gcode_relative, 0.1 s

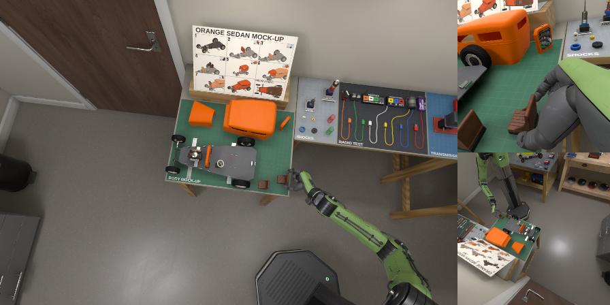R 517 -353 894, 62 35 -71, 51 -86 2, 34, tips 15 13 124, 15 81 125, 6 43 74, -10 40 66. Base. Camera 572 -4 2220, 17 -20 -97, -77 -64 0

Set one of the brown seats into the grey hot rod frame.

G91 G1 X2.5 Y0.9 Z-3.6 A0.1 B0.0 C0.3 S34.1
